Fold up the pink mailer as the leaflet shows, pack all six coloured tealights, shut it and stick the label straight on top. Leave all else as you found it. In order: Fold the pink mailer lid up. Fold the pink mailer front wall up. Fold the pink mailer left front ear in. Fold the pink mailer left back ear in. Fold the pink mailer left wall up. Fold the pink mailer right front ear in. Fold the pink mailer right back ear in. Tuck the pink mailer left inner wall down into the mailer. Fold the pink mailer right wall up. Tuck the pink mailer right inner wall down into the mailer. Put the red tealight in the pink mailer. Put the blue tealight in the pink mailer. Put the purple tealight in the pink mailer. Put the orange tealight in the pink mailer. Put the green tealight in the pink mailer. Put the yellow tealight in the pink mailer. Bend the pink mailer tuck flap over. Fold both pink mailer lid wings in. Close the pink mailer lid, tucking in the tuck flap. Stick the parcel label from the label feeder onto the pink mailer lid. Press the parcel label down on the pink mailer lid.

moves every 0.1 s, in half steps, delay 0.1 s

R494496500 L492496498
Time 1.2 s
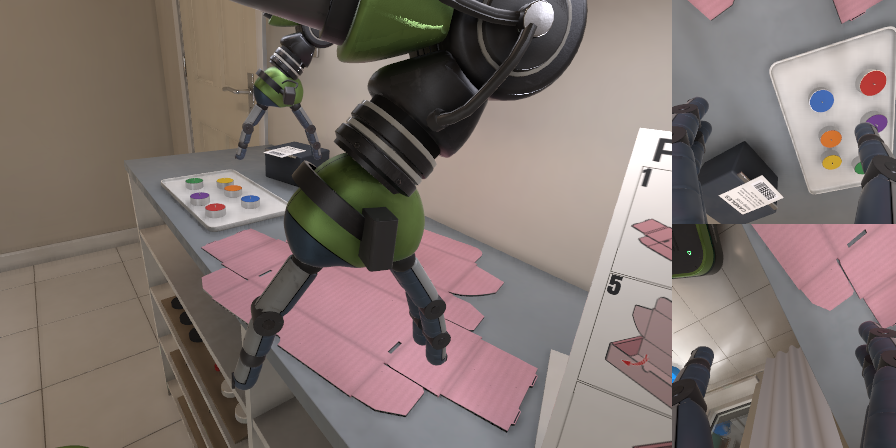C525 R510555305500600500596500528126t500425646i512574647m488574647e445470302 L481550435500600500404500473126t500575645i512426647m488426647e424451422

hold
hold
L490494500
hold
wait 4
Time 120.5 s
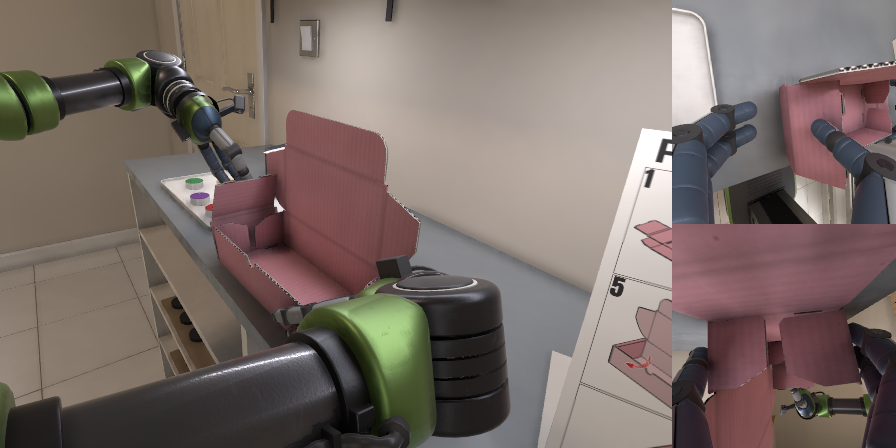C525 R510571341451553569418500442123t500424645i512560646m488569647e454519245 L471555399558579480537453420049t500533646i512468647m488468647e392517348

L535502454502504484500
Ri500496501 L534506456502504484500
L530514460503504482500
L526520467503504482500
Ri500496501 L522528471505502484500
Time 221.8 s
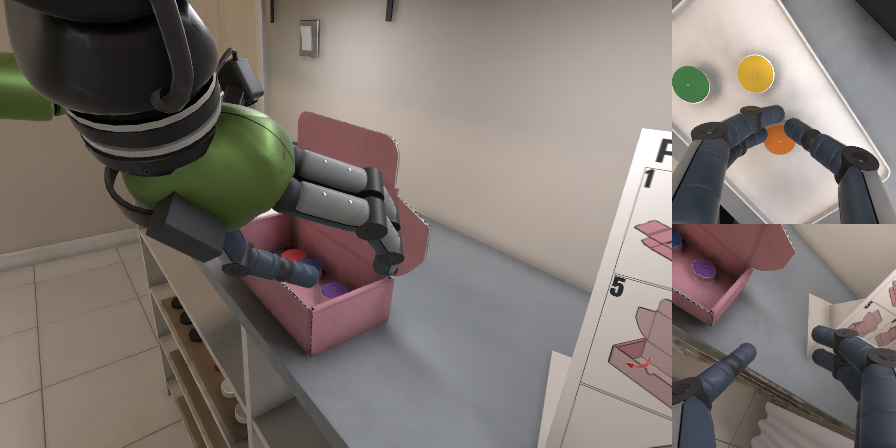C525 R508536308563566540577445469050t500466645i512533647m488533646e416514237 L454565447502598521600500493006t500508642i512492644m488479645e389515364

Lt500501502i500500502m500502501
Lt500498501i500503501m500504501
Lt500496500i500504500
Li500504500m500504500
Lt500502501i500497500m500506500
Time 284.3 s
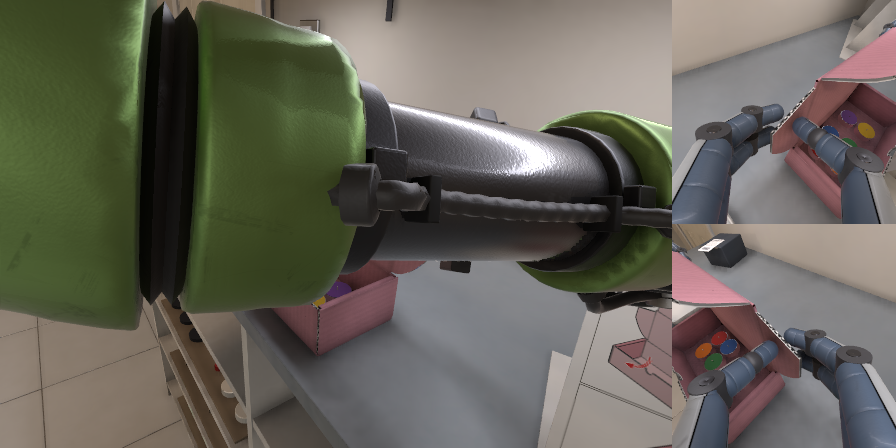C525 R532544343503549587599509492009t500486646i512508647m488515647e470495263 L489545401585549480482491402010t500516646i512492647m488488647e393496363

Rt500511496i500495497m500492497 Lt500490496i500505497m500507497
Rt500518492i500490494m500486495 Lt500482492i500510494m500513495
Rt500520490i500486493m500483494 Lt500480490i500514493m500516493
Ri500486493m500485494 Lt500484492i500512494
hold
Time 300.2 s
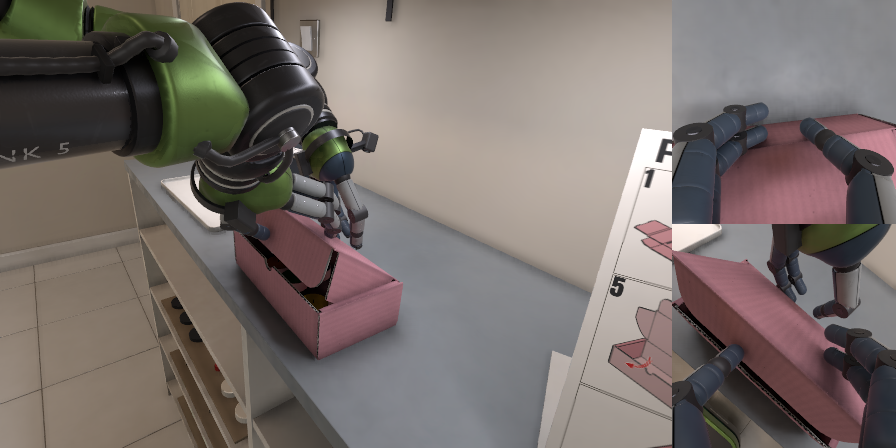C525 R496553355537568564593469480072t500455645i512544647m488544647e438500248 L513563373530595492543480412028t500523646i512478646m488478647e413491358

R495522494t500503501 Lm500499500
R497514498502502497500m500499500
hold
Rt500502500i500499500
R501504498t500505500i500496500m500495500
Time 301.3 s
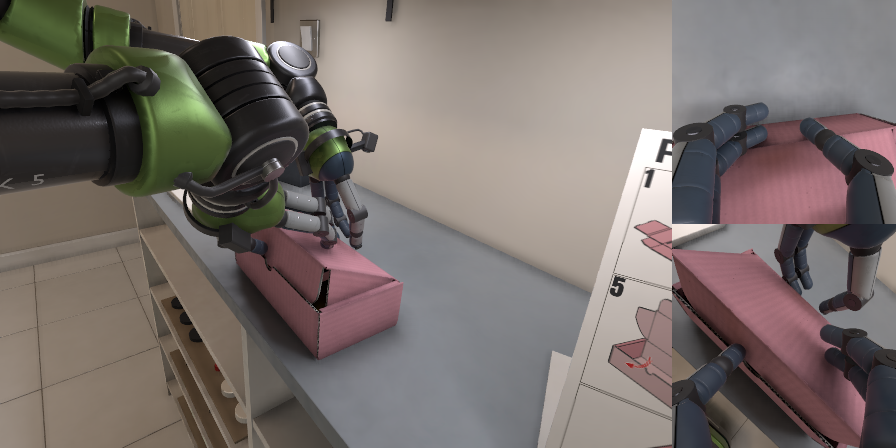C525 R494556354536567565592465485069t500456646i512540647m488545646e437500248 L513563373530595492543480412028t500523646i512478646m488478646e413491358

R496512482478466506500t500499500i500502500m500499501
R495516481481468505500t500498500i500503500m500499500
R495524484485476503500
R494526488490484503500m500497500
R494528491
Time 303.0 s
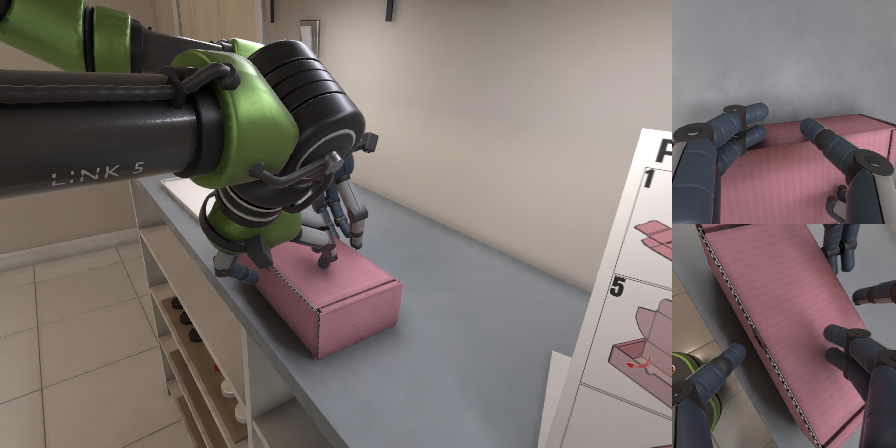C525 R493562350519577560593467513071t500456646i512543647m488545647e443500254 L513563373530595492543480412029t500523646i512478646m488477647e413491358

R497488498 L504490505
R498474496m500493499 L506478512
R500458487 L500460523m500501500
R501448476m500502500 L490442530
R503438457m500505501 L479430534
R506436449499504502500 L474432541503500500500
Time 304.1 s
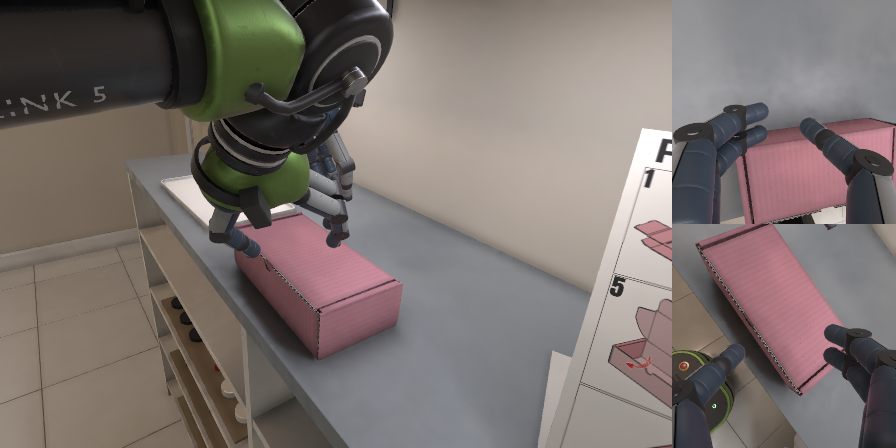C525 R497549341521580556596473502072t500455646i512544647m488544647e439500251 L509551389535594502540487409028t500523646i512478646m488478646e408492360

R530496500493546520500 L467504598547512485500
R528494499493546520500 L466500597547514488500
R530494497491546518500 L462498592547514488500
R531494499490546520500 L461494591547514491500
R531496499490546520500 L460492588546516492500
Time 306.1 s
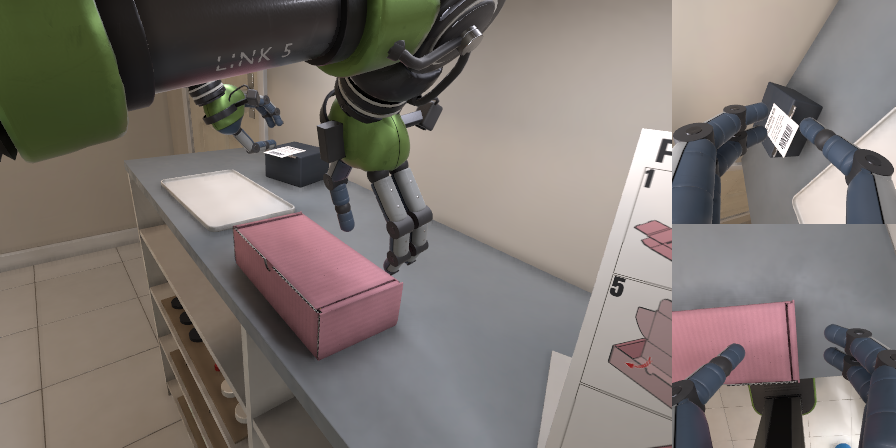C525 R517547340515598514557503418072t500455646i512544647m488544647e453499262 L474544450563546563492584447028t500523646i512478646m488478646e387498356

L439492527533522523500
L457494517523514515500
L476496509513508510500
hold
hold
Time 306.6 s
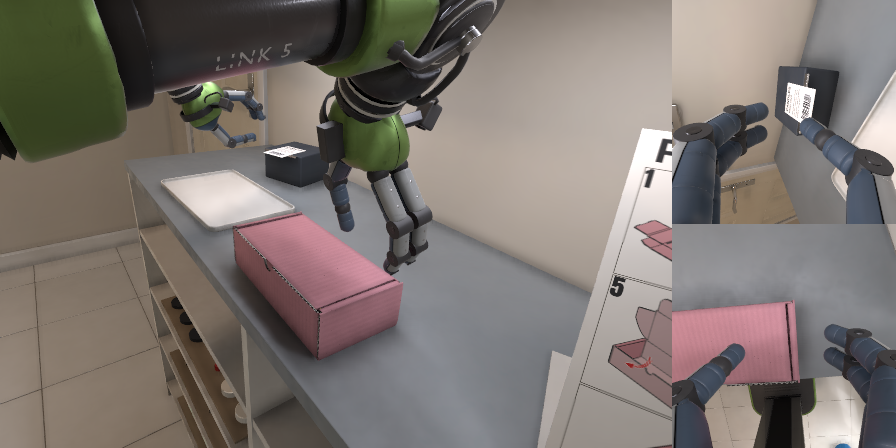C525 R517547340515598514557503418072t500455646i512544647m488544647e453499262 L464543455566541563475591467028t500523646i512478646m488478646e384499354

hold
L501502498503500500500
L505522504512500491500
L510548510523500483500
L513570515531500476500
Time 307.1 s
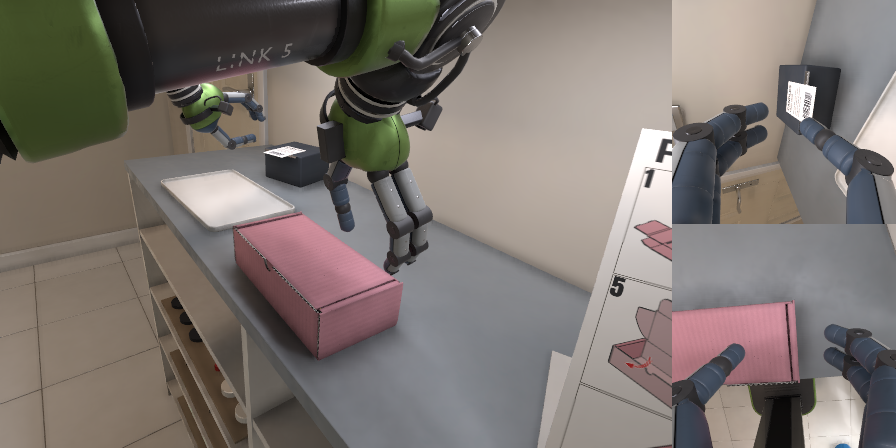C525 R517547340515598514557503418072t500455646i512544647m488544647e453499262 L464544456567538564476592471028t500523646i512478646m488478646e384499354

L515576519533500473500
L517572523531500476500
L519560527525500481500
L521542531517498488500
L523524533
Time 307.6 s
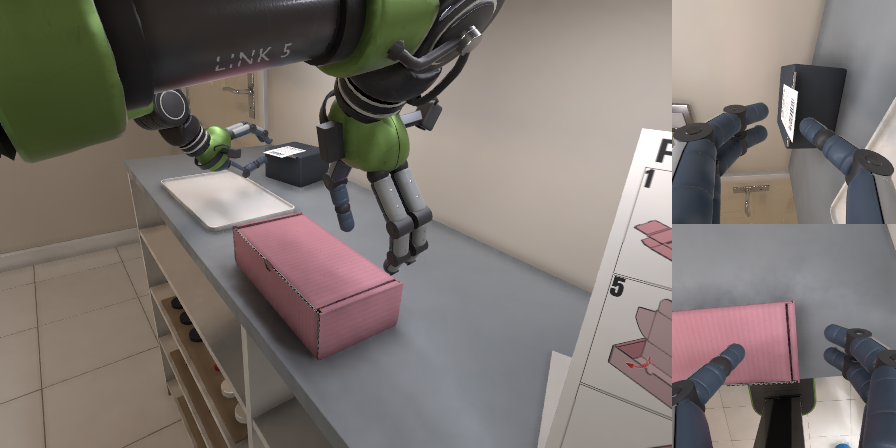C525 R517547340515598514557503418072t500455646i512544647m488544647e453499262 L468558461571514569491599490028t500523646i512478646m488478646e386498357

L523510533
L521502529500500500500
L514498521
hold
hold
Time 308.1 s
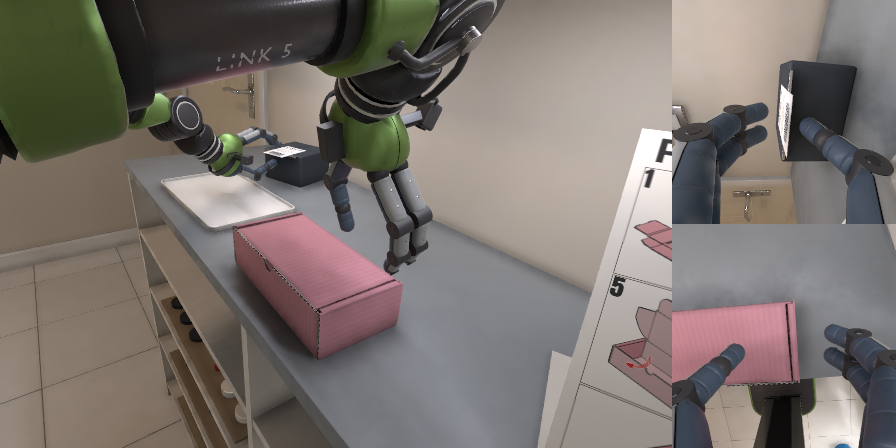C525 R517547341515598514557503418072t500455646i512544647m488544647e453499262 L473560467571511570493599492028t500523646i512478646m488478646e391496365

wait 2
Lt500494500i500505500m500505500
hold
Lt500494500m500505500
Lt500494500i500505500m500505500
Lt500494500i500505500m500505500
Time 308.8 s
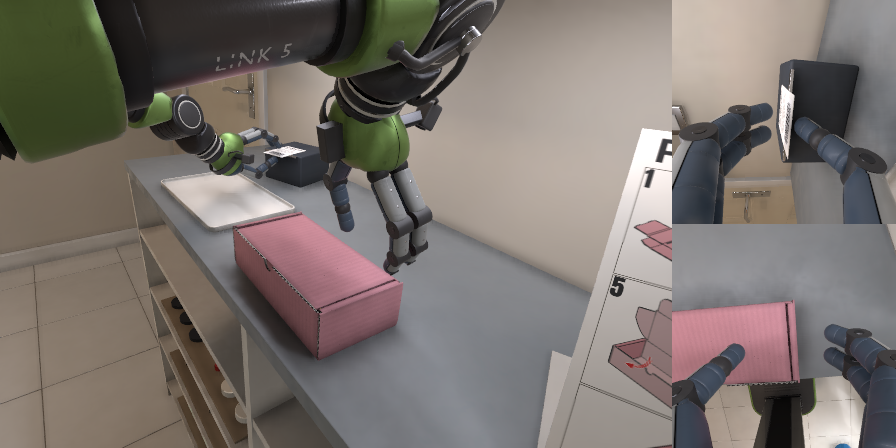C525 R517547340515598514557503418072t500455646i512544647m488544647e453499262 L473560467571511570492599492019t500518646i512482646m488482646e392495366

Lt500494500i500505500m500505500
L500498497t500494500i500505500m500505500
Lt500494500i500505500m500505500
Lt500494500i500505500m500505500
Li500505500m500505500
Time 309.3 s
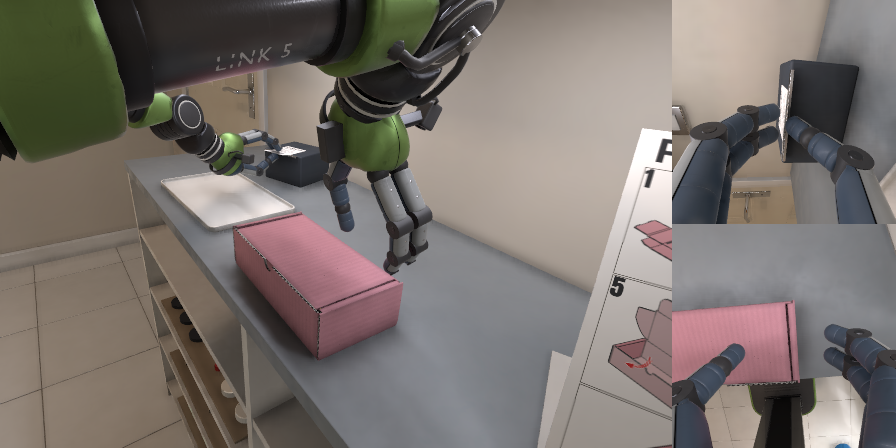C525 R517547340515598514557503418072t500455646i512544647m488544647e453499262 L473560467571511570492599492003t500509646i512489647m488489647e392495366

Li500505500m500505500
Lt500496498i500503499m500502499
Lt500491495i500506497m500505497
L500500500t500486492i500509495m500508495
L498502499m500509496
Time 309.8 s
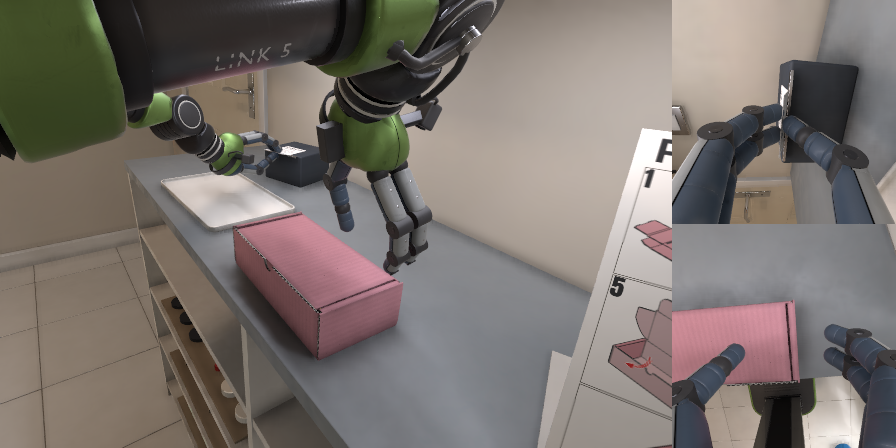C525 R517547340515598514557503418072t500455646i512544647m488544647e453499262 L473560467571511570492599492000t500507646i512491647m488492647e392495366

L498502499t500487494i500509496m500510496
hold
hold
L498500499
hold
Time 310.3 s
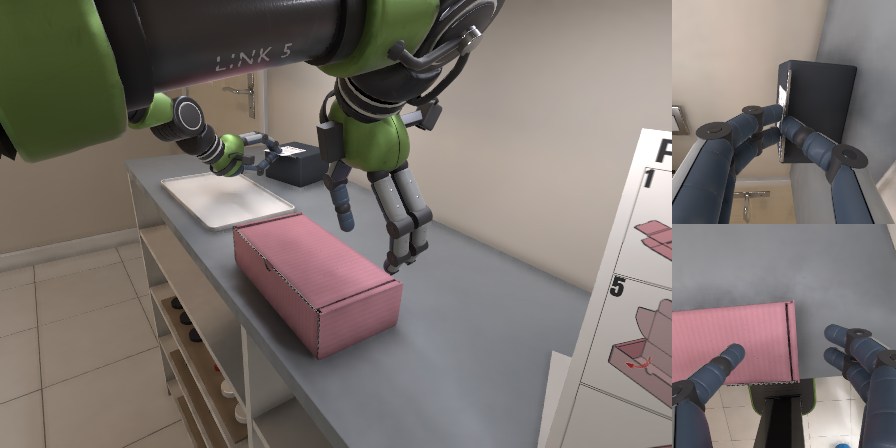C525 R517547340515598514557503418072t500455646i512544647m488544647e453499262 L473560467571511570492599492000t500504645i512492646m488492646e392495366

L496498495
L490496487
L485494481
L481494475
L481490473
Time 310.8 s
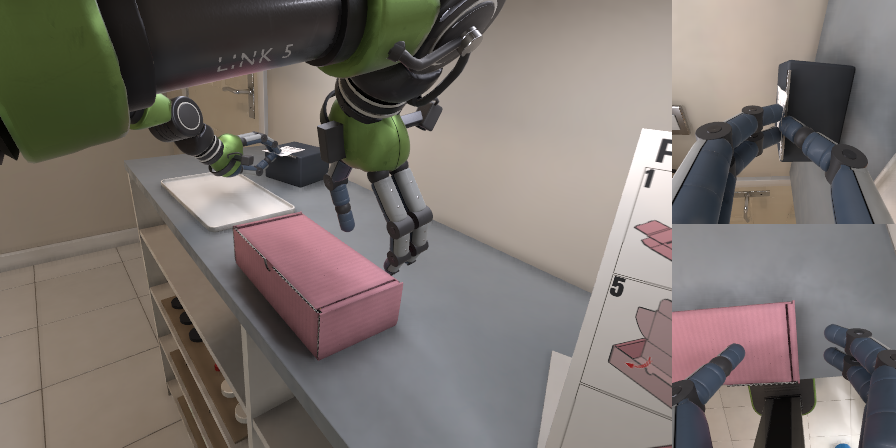C525 R518547341515598514557503418072t500455646i512544647m488544647e453499262 L472560466571511570492599492000t500504645i512492646m488493646e391496365

L477488470t500493497i500507497m500507497
L474484465
L470480460
L467474457m500506497
L465472453
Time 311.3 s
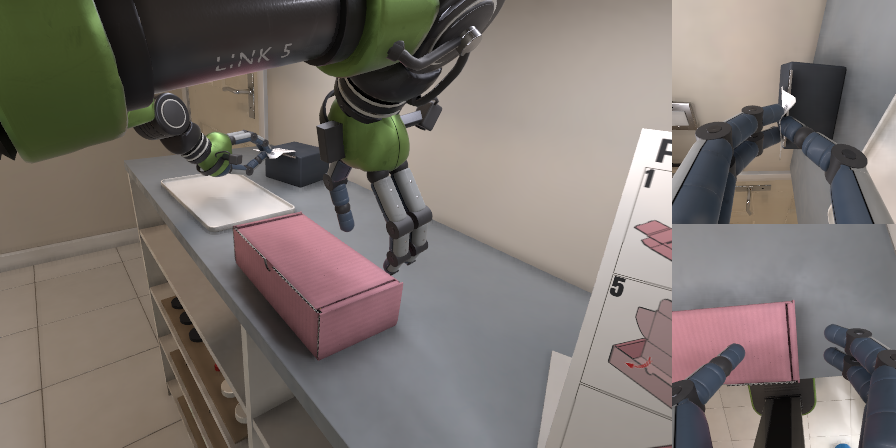C525 R517547341515598514557503418072t500455646i512544647m488544647e453499262 L467558460571511570492599492000t500504645i512492646m488493646e386498357

L472474438503500500500
L487484412506500502500
L516488394504504508500
L547484390496508515500t500492496i500508496m500507497
L572478396489512521500t500493497i500508497m500506498
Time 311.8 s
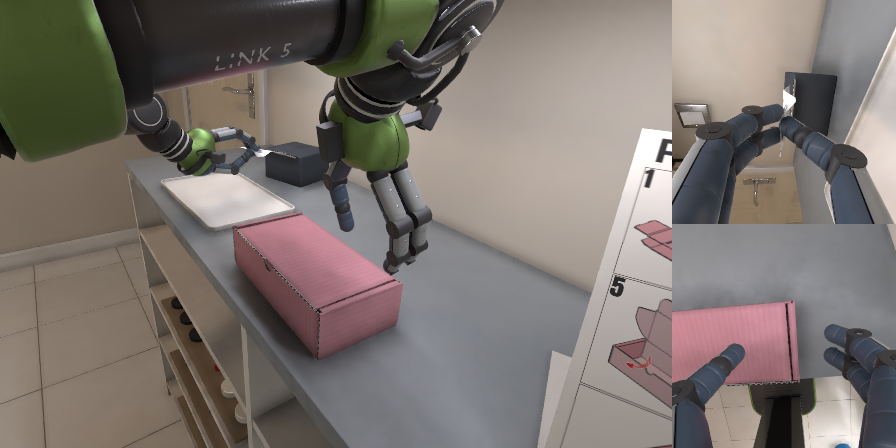C525 R517547340515598514557503418072t500455646i512544647m488544647e453499262 L464555447571511570490599493000t500504645i512492646m488493646e377500344

L585474399483512525500t500492496m500507497
L585474399482512524500t500491496i500509497m500508497
L581474394484512521500t500490495i500510496m500509496
L572476386488512516500t500489494
L564478380492510514500i500510495
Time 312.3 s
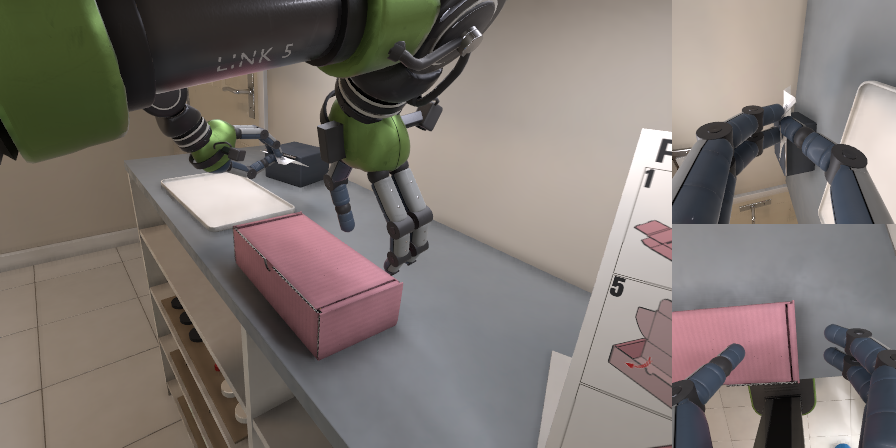C525 R518547341515598514557503418072t500455646i512544647m488544647e453499262 L479551426573529563475596485000t500504645i512492647m488493646e376500342

L553480375494510508500
L546484371496510505500
L537486370499510502500
L531488367500512500500
L522488366501512496500
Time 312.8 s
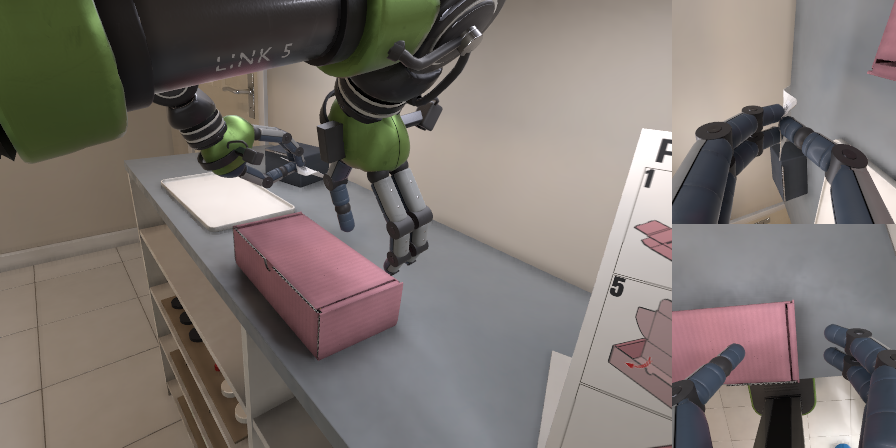C525 R517547340515598514557503418072t500455646i512544647m488544647e453499262 L491547402574536557468593483000t500504645i512492646m488493646e375500341

L513490364500514493500
L505492362501514488500t500491496
R497498500 L497492362501514486500t500490495m500509496
L491492364499516484500
L482492365498518483500
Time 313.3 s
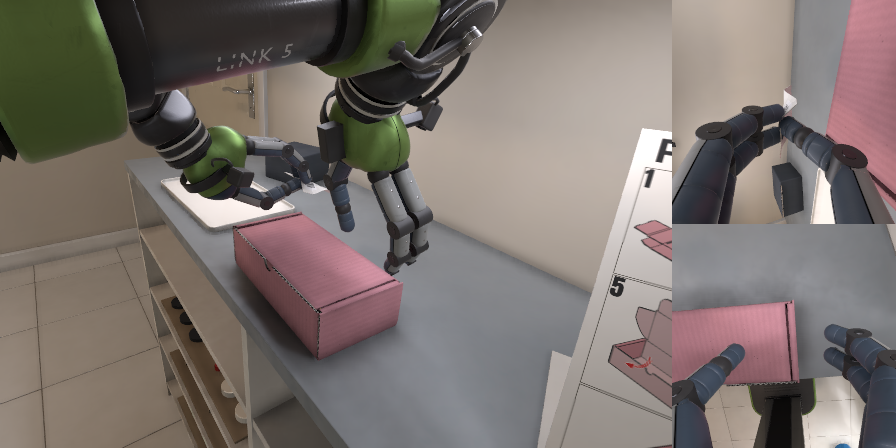C525 R517547340515598514557503418072t500455646i512544647m488544647e453499262 L494545375580532551471595486000t500504645i512492646m488493646e369500340

L482492388497516485500i500511495
L485494428497512488500
L491498466
Lt500492496i500509496m500508497
Lt500494498i500508497m500506498
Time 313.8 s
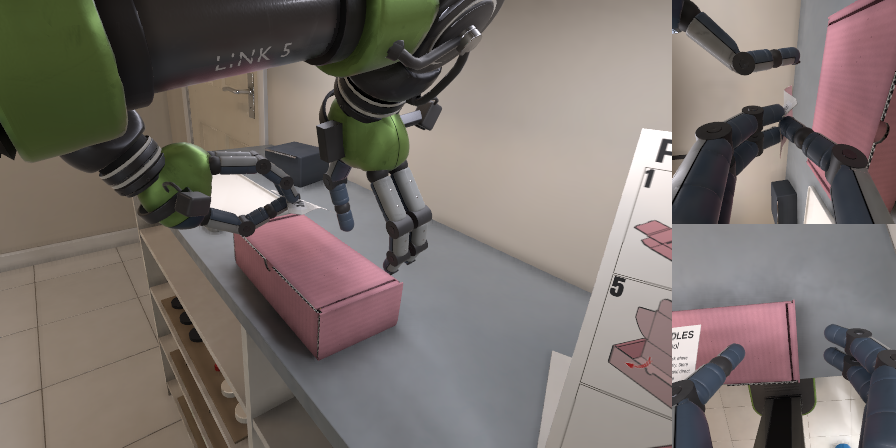C525 R517547341515598514557503418072t500455646i512544647m488544647e453499262 L492544355587525543479597487000t500504645i512492646m488493646e362499342

hold
Lt500493497
hold
hold
R498500499
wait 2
R493500512498500503500 L505520504504504511500
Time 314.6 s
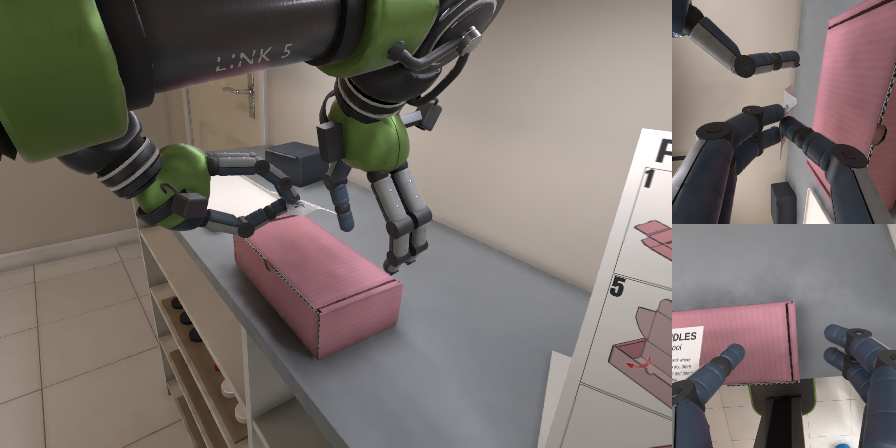C525 R517547341515598514557503418072t500455646i512544647m488544647e453499262 L492544355587524542479597487000t500504645i512492646m488493646e362499342

R485500526495500506500 L510540507508506519500
R481500538494500508500 L510552507509506522500
R480500543493500510500 L508550506505506516500
R477500543493500510500 L500544503501504511500
R477500543493500510500 L497536500498502509500
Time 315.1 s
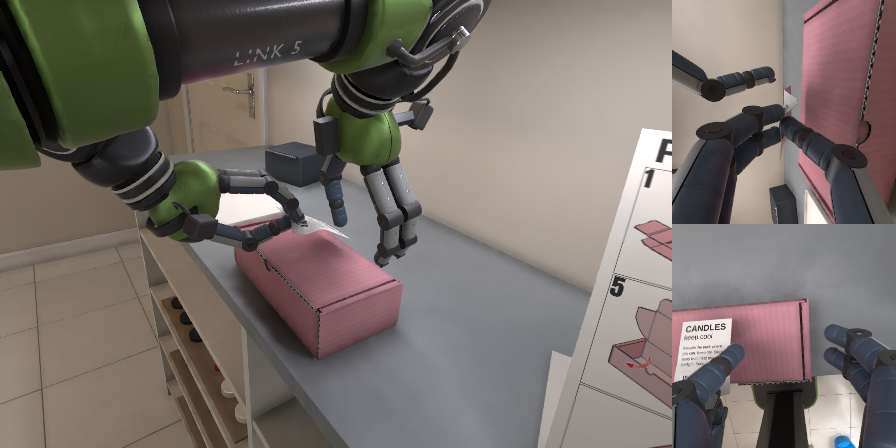C525 R515548345512599511557502418072t500455646i512544647m488544647e455498266 L493551356586531541470595492000t500504645i512492646m488493646e366500342

R476500542494500511500 L495528496493500512500
R478500541494500511500 L495522496488500519500
R477500540494500511500 L498514499482500527500
R478500541494500511500 L500508500476500535500
R477500543493500510500 L504502501472500539500
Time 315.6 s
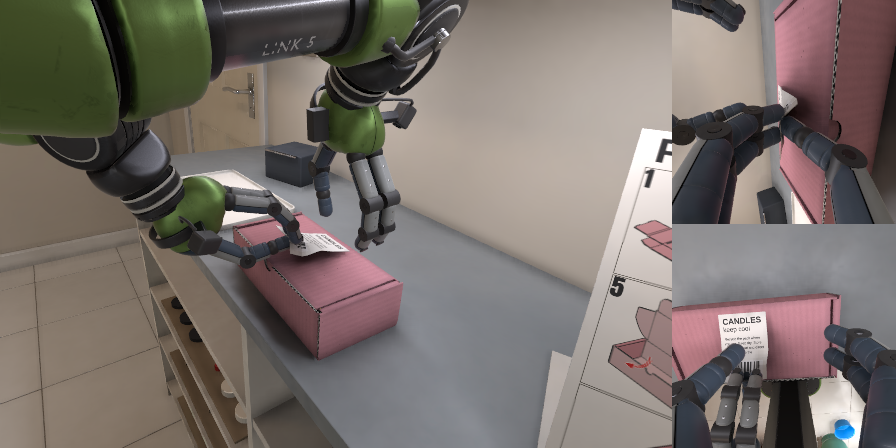C525 R511548354505600506556503417072t500455646i512544647m488544647e459496272 L493558356583541538460591487000t500504645i512492646m488493646e369500341

R480500540493500510500 L503500500472500539500
R484500528 L503498500480500530500t500492496i500509496m500507496
R491500516 Lt500491495i500510495m500508496
Lt500490495i500511495m500509496
Lt500494497i500508496m500506497
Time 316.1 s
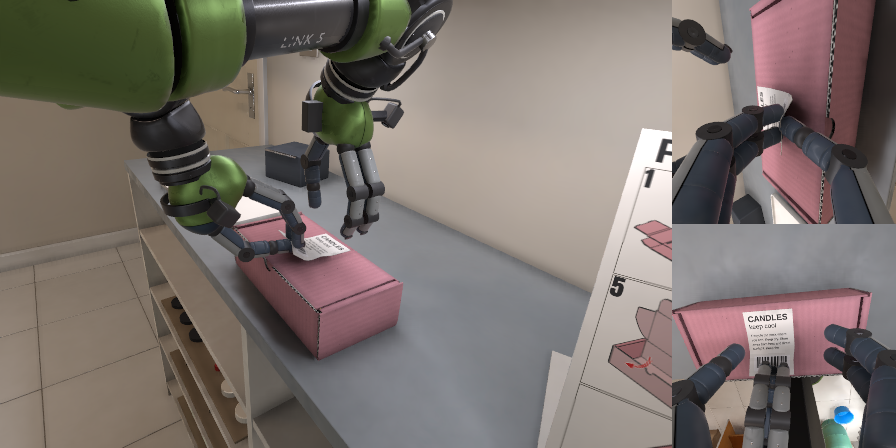C525 R507549361499600502556502417072t500455646i512544647m488544647e462494278 L493558356571564530442577474000t500504645i512492646m488493646e378500341

Li500508497
hold
hold
R473514535
R450530565
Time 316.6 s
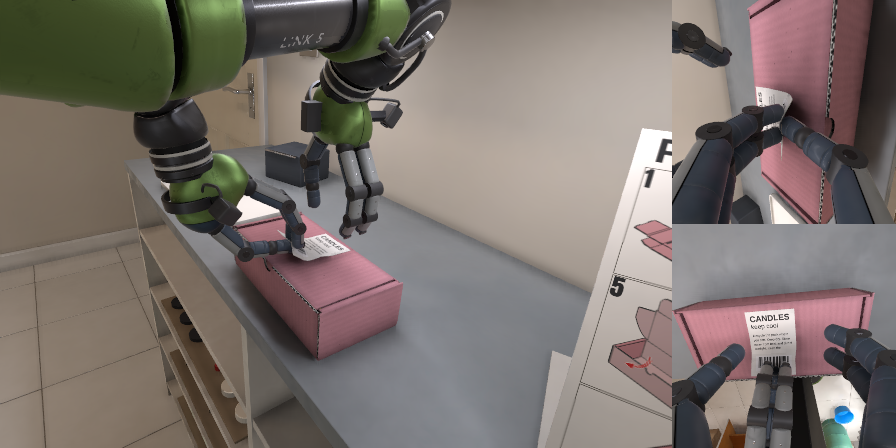C525 R507549361499600502556502417072t500455646i512544647m488544647e463494278 L493558356570565530441576473000t500505645i512492646m488493646e378500341

R438542571
R446544554
R464540530
R479536514
R489532504
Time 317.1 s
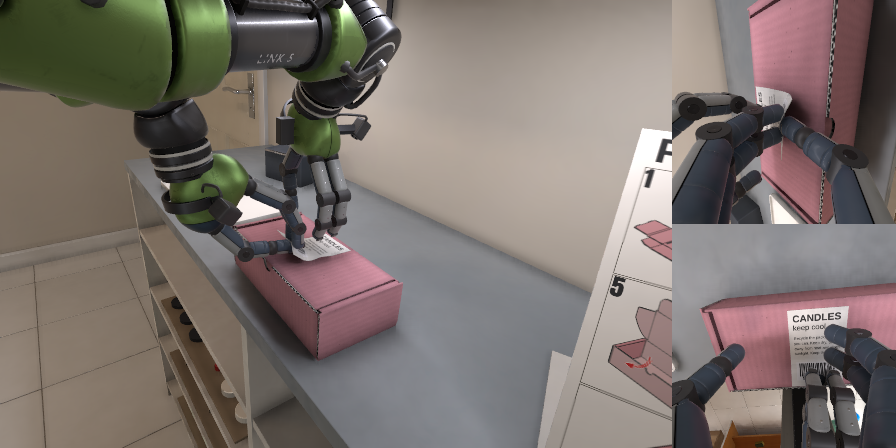C525 R498556372499600502556502417072t500455646i512544647m488544647e462492284 L493558356570565530441576473000t500505645i512492646m488493646e378500341

R496530499502500501500
R497522498
Lt500492497i500508496m500506498
Lt500490496i500509496m500507498
Lt500489495i500510495m500508497
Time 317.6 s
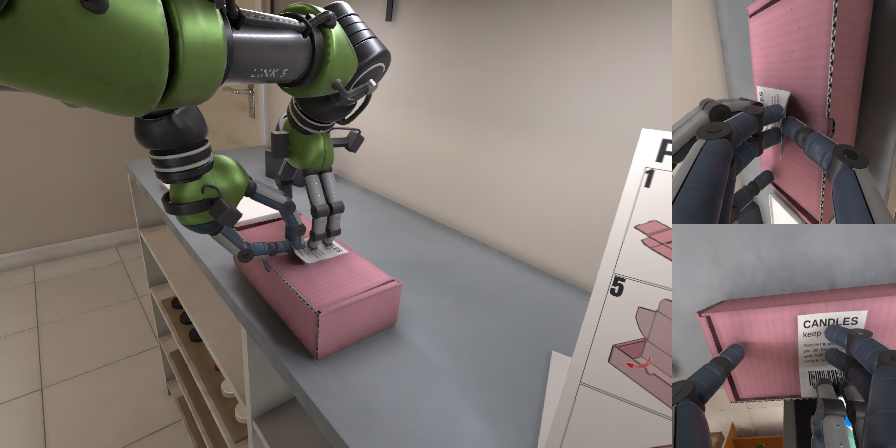C525 R497560372499600501556502417072t500455646i512544646m488545646e462492285 L493559356570565530441576473000t500505645i512492646m488493646e379500341

Li500511495
hold
hold
hold
Rm500499502
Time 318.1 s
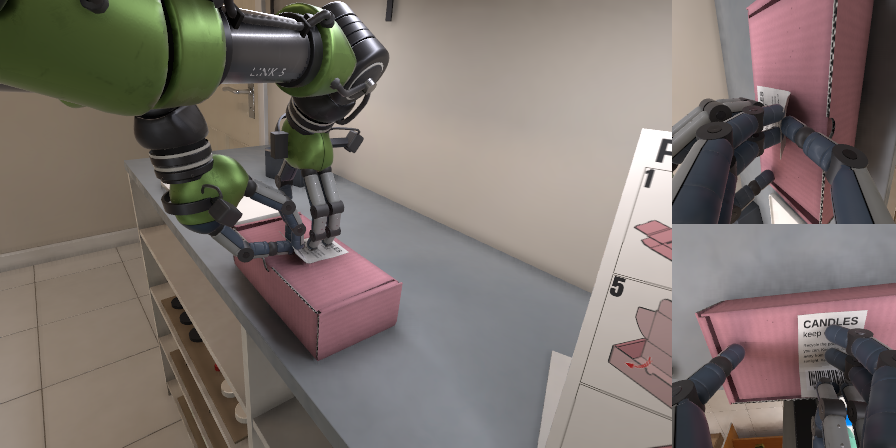C525 R497560372500600501556501417072t500455646i512544646m488545646e462492285 L493559356570565530441576473000t500505645i512492646m488493646e379500341

hold
Ri500500501
hold
hold
hold
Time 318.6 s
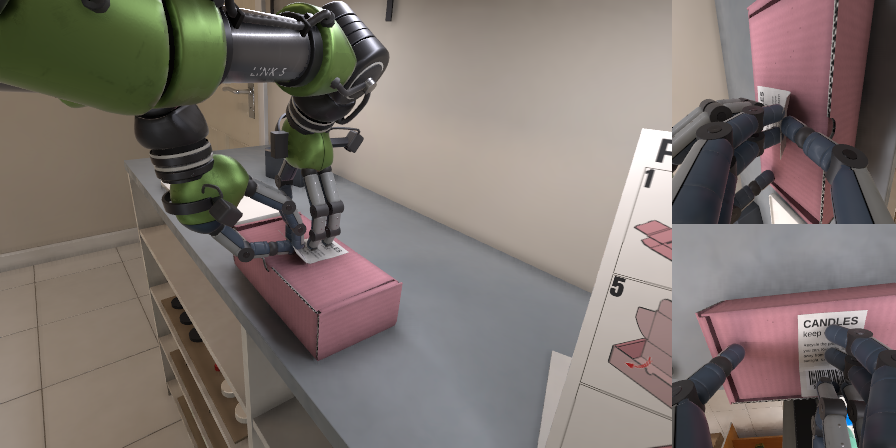C525 R497560372500600501556501417072t500455646i512544647m488545647e462492285 L493559356570565530441576473000t500505645i512492646m488493646e379500341

hold
L498494499t500494497i500506497m500504498
L498492499t500499500i500501500m500501500
L497490498t500502500i500498500m500498500
L497490498t500503500i500497500m500497500
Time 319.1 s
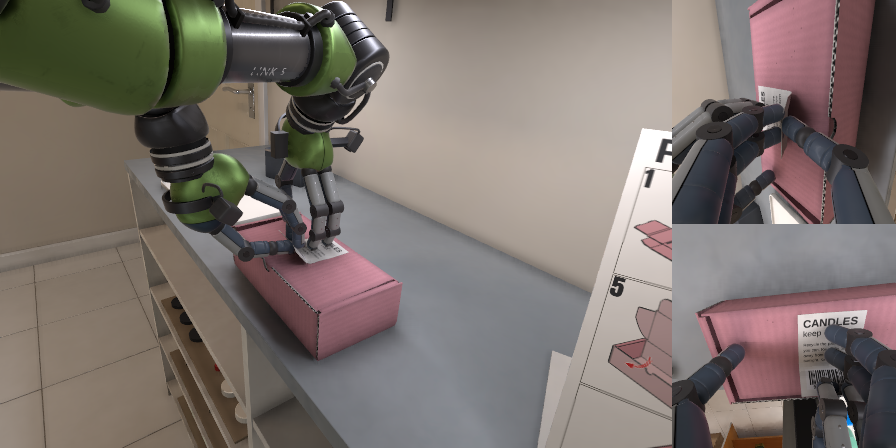C525 R497560372500600501556501417072t500455646i512544647m488544647e462492285 L493558356570565530441576473000t500507646i512492647m488493646e379500341

L497490498t500503499i500495500m500495500
L497490498t500507498i500492500m500492500
L497490498t500509498i500492500m500492500
L494490498t500508497i500495500
L488490493m500496500
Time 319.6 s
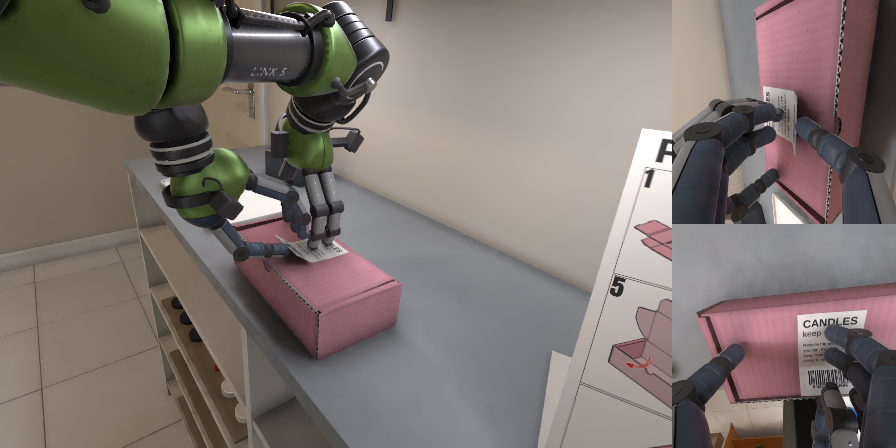C525 R497560372500600501556501417072t500455646i512544647m488544647e462492285 L494557356570565530441576474019t500520646i512483646m488485646e379500341

L480490490
L475490486500500500500t500498498
L473488482501500498500t500496498
L467488477502502497500t500495498
Rm500499500 L459488471504500495500t500495500
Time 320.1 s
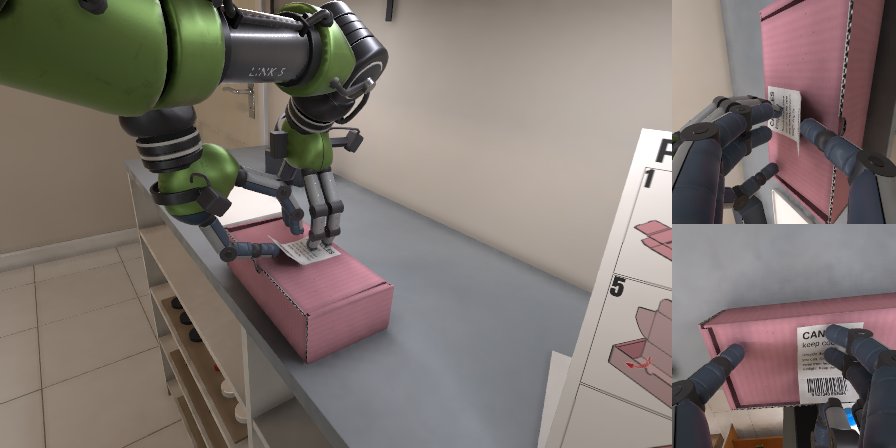C525 R497560372500600501556501417072t500455646i512544646m488544647e462492285 L491555355571564530442577474023t500522644i512482646m488482646e376500341

L455490470505500494500
L455490470506500492500t500499502
L467490477
hold
hold
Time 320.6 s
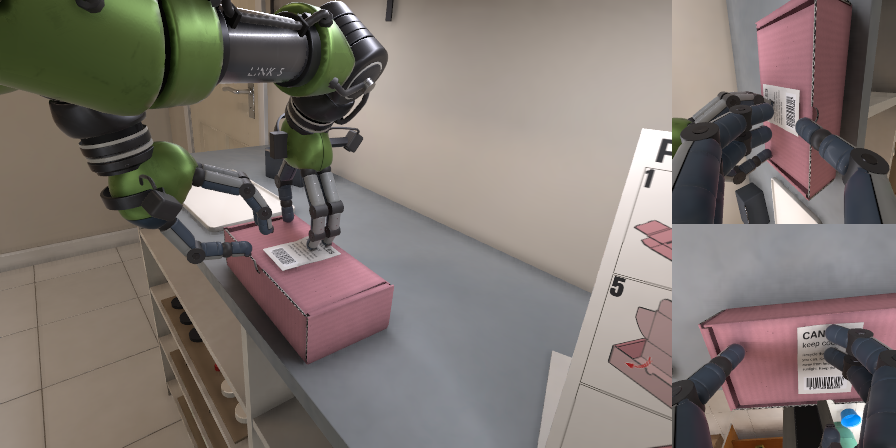C525 R497560372500600501556501417072t500455646i512544646m488544647e462492285 L483553349573560532445580477020t500519645i512482646m488482646e366500342

L498500499
hold
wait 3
Rm500500499 L503502500
Ri500500502
hold
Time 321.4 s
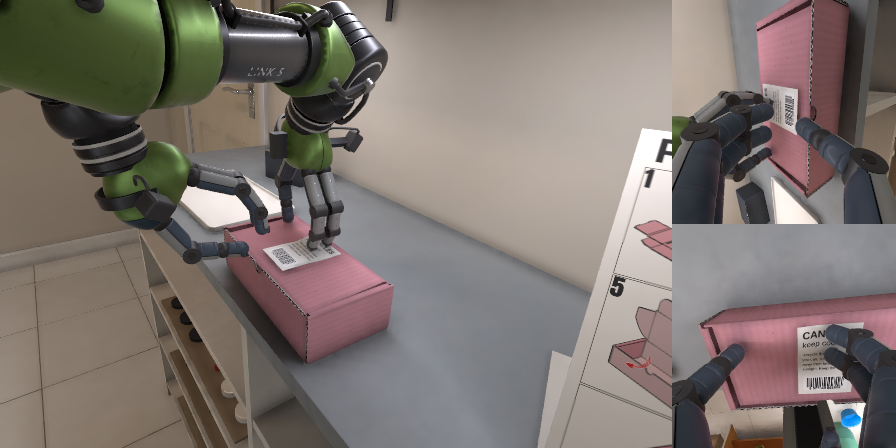C525 R497560372500600501556501417072t500455646i512545646m488544647e462492285 L482553349574560532445580477020t500519646i512482646m488482646e365500342

hold
Rm500500501
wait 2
R498504496 L468492518502500497500
R498494496 L435484539505500494500
R498480496i500499501 L405478555506500492500
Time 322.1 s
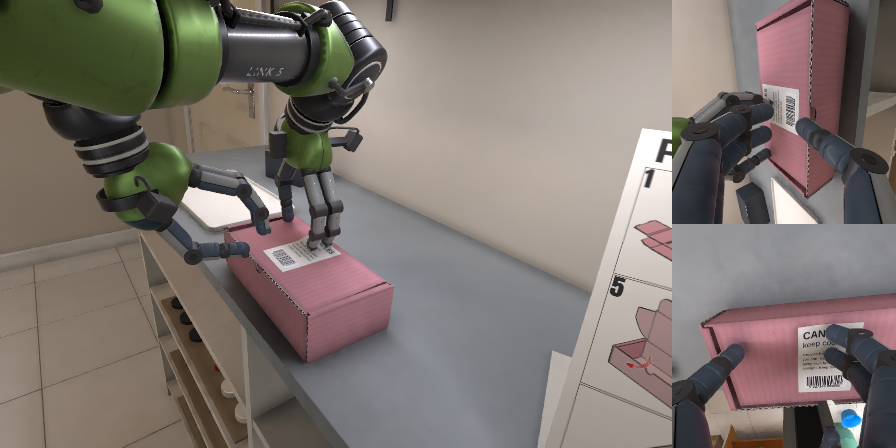C525 R497560372500600501556501417072t500455646i512545647m488544647e461492285 L482553349574559532445580477020t500519646i512482646m488482646e365500342

R492470494 L401476557507500490500
R475468483 L423482542
R455478470i500500499
R447490464
R451502465
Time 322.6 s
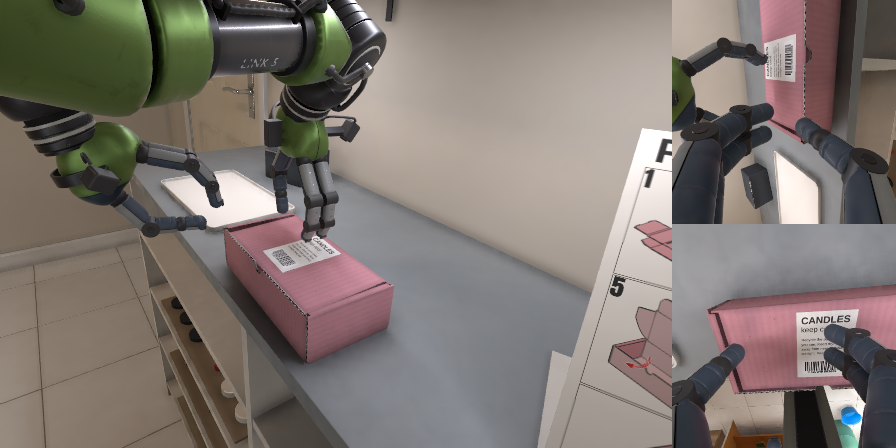C525 R494555371499600502556503417072t500455646i512544648m488544647e459494281 L466549359577555534449584480020t500519646i512482646m488482646e347496340

R467514474
R481524485
R489530494
R494532498
R497524498
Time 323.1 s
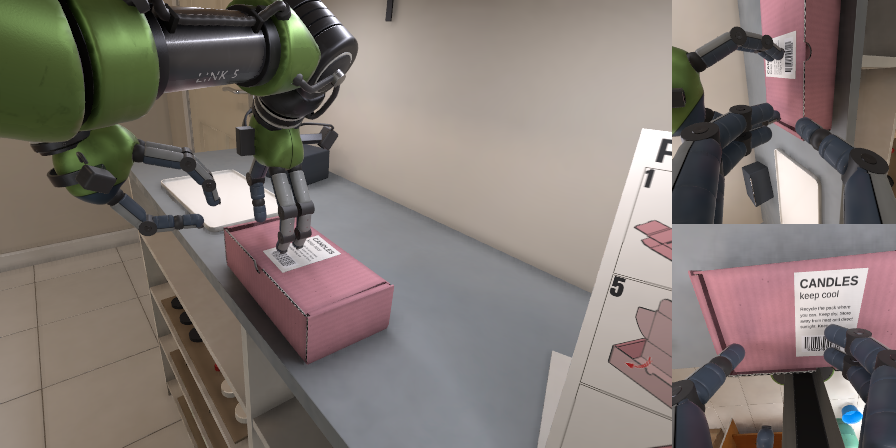C525 R488558366498600502556503417072t500455646i512544647m488544647e455496276 L466549359577554534449584480020t500519646i512482646m488482646e346496340

hold
hold
hold
hold
Rm500501500
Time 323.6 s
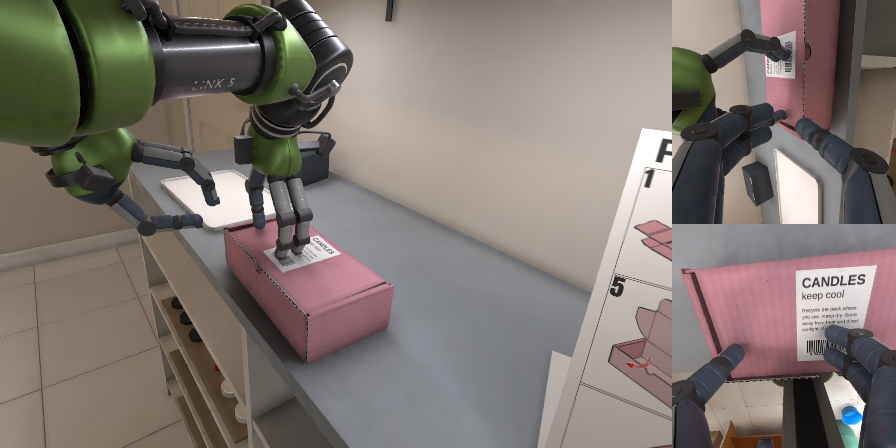C525 R488560366499600502556502417072t500455646i512544646m488544647e455496276 L466549359577554534449584480020t500519646i512482646m488482646e346496340

hold
Ri500501501
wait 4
Ri500501502
hold
hold
R500492497 L494492508t500508500i500491500m500491500
R502476494 L489484514t500517500i500483500m500483500
R513458477504500498500 L483476522t500518500i500481500m500482500
R527444458509500492500i500500499 L482474524i500487500
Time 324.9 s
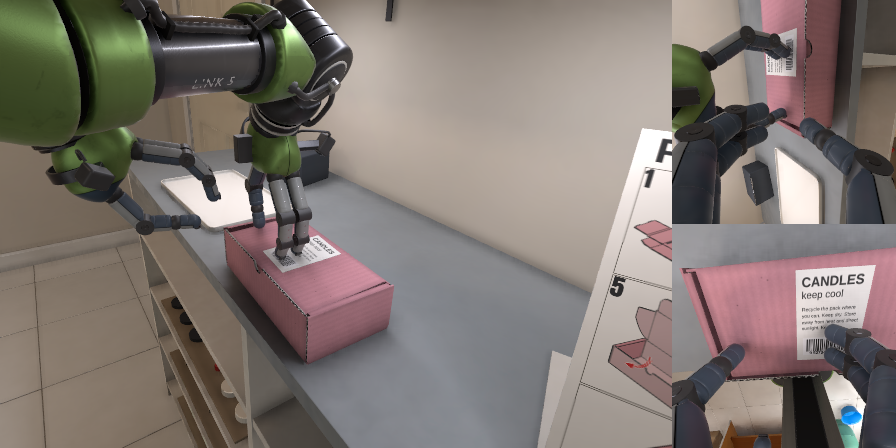C525 R488559366499600502556502417072t500455646i512545648m488544647e455496276 L465548360577555534449584480034t500526646i512475647m488475646e346496339

R538438434512500484500i500499499 L480474523
R550436418515500481500 L480474523
R556436410514500478500 L480474523
R560436408514500478500 L482472524
R563438407514500478500 L482474524
